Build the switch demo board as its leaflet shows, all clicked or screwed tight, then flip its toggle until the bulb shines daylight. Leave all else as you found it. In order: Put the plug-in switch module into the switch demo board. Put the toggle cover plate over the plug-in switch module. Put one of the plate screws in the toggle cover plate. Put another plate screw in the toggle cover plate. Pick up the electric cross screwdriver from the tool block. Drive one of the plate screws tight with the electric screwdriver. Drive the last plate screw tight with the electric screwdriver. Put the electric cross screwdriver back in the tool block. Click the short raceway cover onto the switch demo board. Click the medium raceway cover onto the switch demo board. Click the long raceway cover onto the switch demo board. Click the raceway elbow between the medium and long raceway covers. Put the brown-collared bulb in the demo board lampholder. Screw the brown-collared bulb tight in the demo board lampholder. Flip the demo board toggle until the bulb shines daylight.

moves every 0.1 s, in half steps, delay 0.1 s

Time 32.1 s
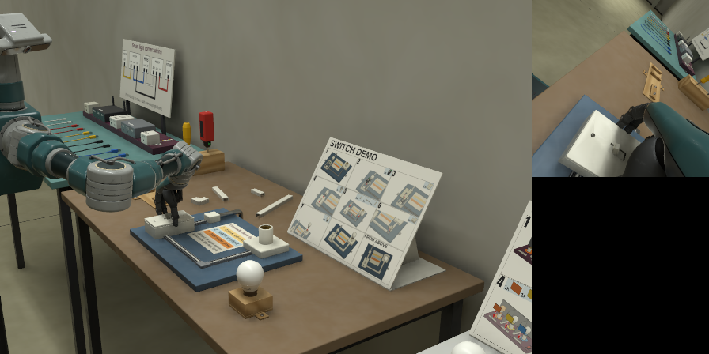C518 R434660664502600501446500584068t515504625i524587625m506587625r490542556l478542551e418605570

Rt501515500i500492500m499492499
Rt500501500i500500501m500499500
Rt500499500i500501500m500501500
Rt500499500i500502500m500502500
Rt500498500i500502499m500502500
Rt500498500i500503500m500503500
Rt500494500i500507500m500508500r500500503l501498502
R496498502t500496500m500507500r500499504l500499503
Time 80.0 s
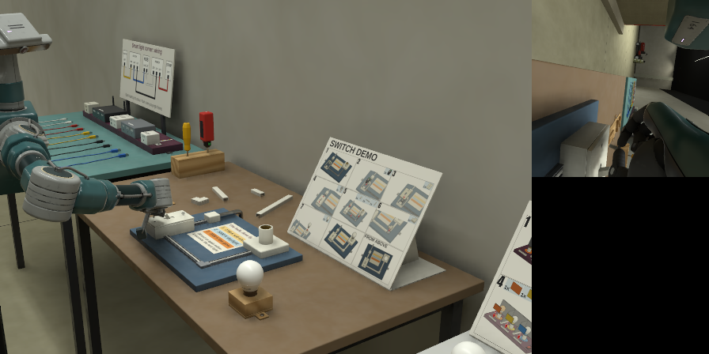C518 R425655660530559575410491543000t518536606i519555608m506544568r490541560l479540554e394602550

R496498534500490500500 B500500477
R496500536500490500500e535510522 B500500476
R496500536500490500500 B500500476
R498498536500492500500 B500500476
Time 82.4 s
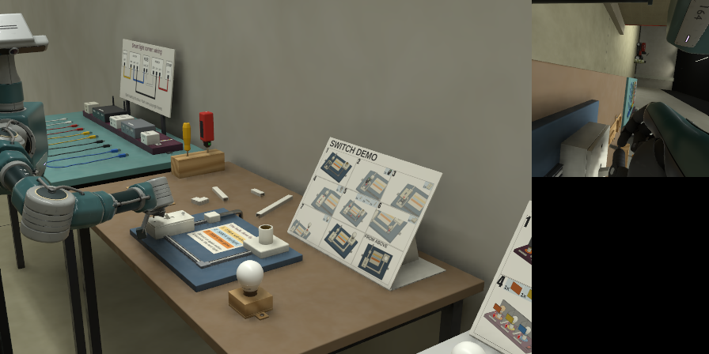C518 R425655660530559575410492542000t518536606i519555608m506544568r490541560l479540554e391612549

hold
R498500502502502496500
R498500500506504492500
R496500498511506491500
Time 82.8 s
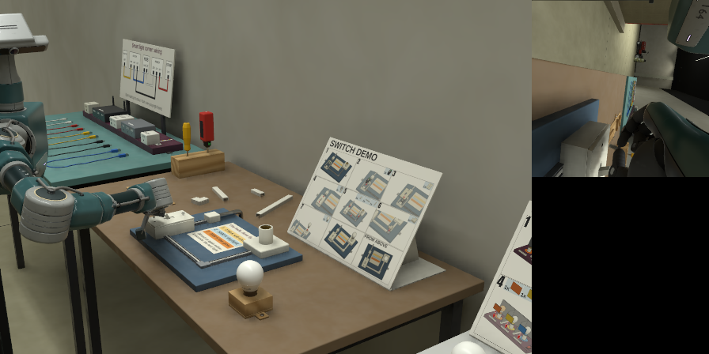C518 R425655660532556576410493544000t518536606i519555608m506544568r490541560l479540554e390613548

R496498500513508487500
R498498500513510487500e469520484
R498500500513510487500
R498504498511508489500e473522490
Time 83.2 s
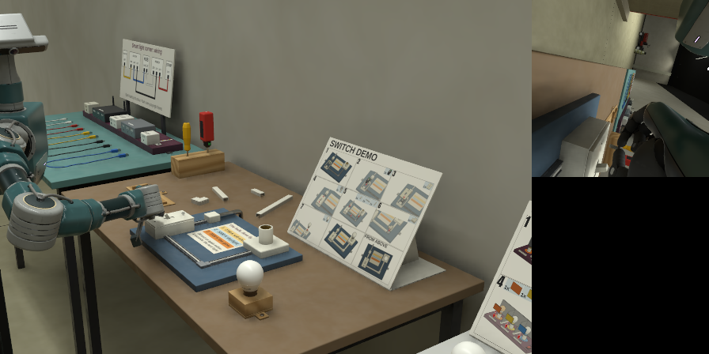C518 R426655659541547578413496548000t518536606i519555608m506544568r490541560l479540554e385615545

R498504500506504492500
R498506502502502496500
R498506502e492514500
hold
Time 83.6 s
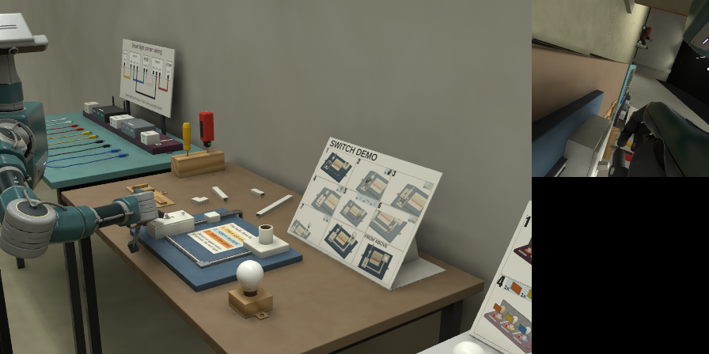C518 R426656659546541579414498551000t518536606i519555608m506544568r490541560l479540554e382618544

hold
hold
hold
R498502502
R498504502
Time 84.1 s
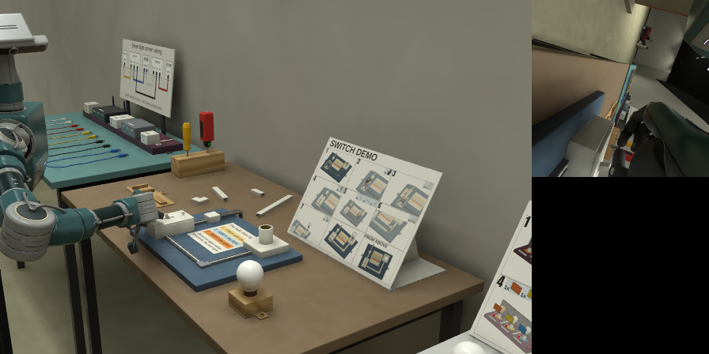C518 R426656659546542579414498551000t518536606i519555608m506544568r490541560l479540554e381620544

R498504502e494512500
R498504502e492518502
R498506502
R498506502
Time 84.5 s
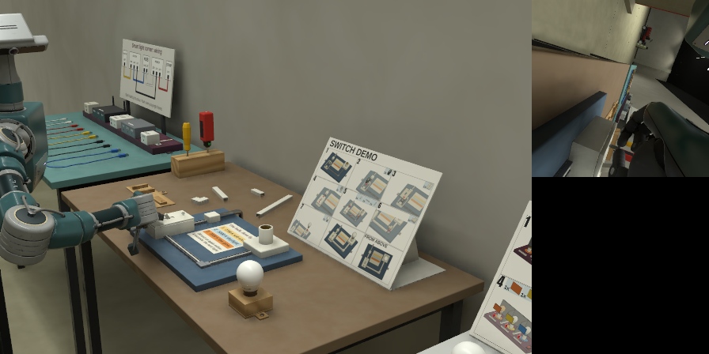C518 R426657659546542579414498551000t518536606i519555608m506544568r490541560l479540554e380622544

hold
R498500502
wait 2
R498500502
R496502502
R496504502
